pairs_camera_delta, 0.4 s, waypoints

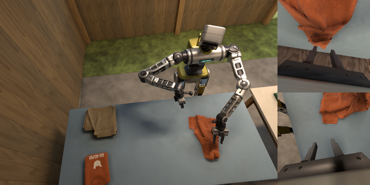R 348 97 1333, 29 62 73, 13 73 -67, 45. L 617 386 1274, 1 95 32, 100 1 -8, 45. Base. Camera 1426, -6 -52 -85

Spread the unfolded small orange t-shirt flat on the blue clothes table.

R: position x=+22 y=+17 z=+6 rotation rx=+10.9 ry=+1.8 rz=+0.7 | L: position x=+13 y=-88 z=-38 rotation rx=+14.0 ry=-9.8 rz=-11.6 | base forward=+0 left=+0 turn_left=+0.0
